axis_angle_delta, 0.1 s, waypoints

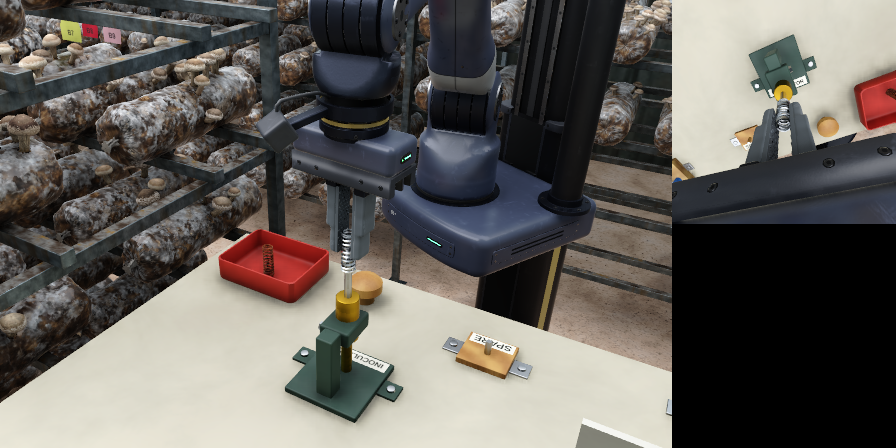R 499 316 177, 1 -1 -100, 39 -92 1, 15. Camera 790 758 492, -46 -74 -49, -85 52 1

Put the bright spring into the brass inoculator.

position: 0.0 0.0 -2.9; rotation: 0.61 -0.79 -0.01 0.1; gripper: 0.0
